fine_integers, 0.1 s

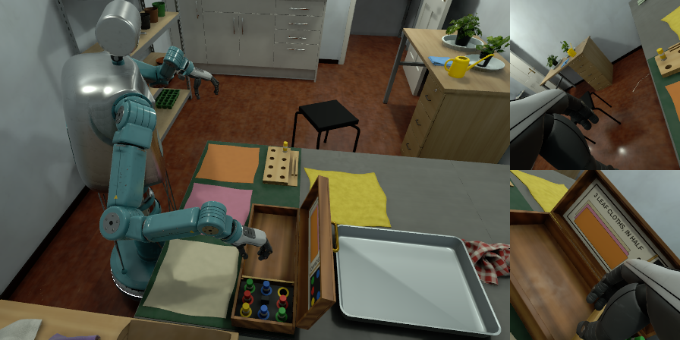R 271 -627 116, 0 -1 -100, 95 -32 0, 28, tips 15 26 124, 21 68 126, 4 69 125. L 426 173 227, 9 0 -100, -100 4 -9, 70, tips 15 -4 125, 21 -89 126, 4 -89 125. Base. Camera 32 -1121 927, 34 68 -66, 90 -44 0
27095,-62714,11575,25507,18300,-113,2769,1452,2568,12414,2145,6824,12568,376,6851,12531,42634,17296,22721,-21334,22138,-906,6990,1516,-441,12470,2109,-8923,12552,419,-8939,12528,0,0,0

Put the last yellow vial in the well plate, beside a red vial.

30407,-58781,11873,25518,18334,-44,2791,1470,2514,12414,2141,6818,12570,379,6860,12528,42647,17295,22731,-21330,22140,-911,6999,1530,-410,12469,2104,-8897,12474,419,-8976,12596,0,0,-1
